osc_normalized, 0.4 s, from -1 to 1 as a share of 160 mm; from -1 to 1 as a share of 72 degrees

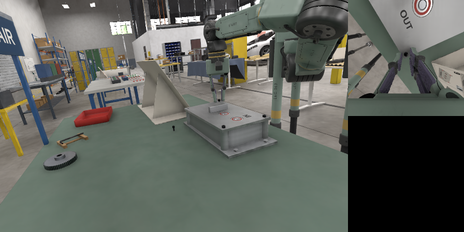R 444 -226 953, 1 0 -100, 65 -76 1, 19. Base. Camera 1068 248 1139, -60 -74 -30, -75 65 -12

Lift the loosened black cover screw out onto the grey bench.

[-0.009, 0.022, 0.003, 0.002, 0.006, -0.525, 0.69, 0.000, 0.000, 0.000]
